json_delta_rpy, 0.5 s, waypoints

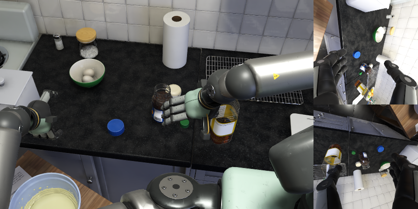R 405 229 323, 34 30 -89, -30 93 20, 121, tips 0 -70 145, 23 69 146, 0 69 146, -23 69 146. L 389 630 282, 71 -1 -70, 70 1 71, 93, tips 0 56 145, 23 -55 147, 0 -55 147, -23 -55 147. Camera -228 234 1087, 65 9 -75, 14 -99 0

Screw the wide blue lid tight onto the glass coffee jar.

{"right": {"position": {"x": 37.7, "y": 21.7, "z": -54.1}, "rotation": {"roll": 4.6, "pitch": -11.0, "yaw": 5.4}, "thumb": {"thumb_x": 0.0, "thumb_y": -0.1, "thumb_z": 0.2}, "index": {"index_x": 0.0, "index_y": 0.4, "index_z": 0.8}, "middle": {"middle_x": 0.0, "middle_y": 0.4, "middle_z": 0.8}, "ring": {"ring_x": 0.0, "ring_y": 0.4, "ring_z": 0.8}}, "left": {"position": {"x": 35.6, "y": -21.1, "z": -47.8}, "rotation": {"roll": -19.8, "pitch": 11.9, "yaw": 23.1}, "thumb": {"thumb_x": 0.0, "thumb_y": 0.4, "thumb_z": -0.1}, "index": {"index_x": 0.0, "index_y": 0.1, "index_z": 0.1}, "middle": {"middle_x": 0.0, "middle_y": 0.1, "middle_z": 0.1}, "ring": {"ring_x": 0.0, "ring_y": 0.1, "ring_z": 0.1}}}
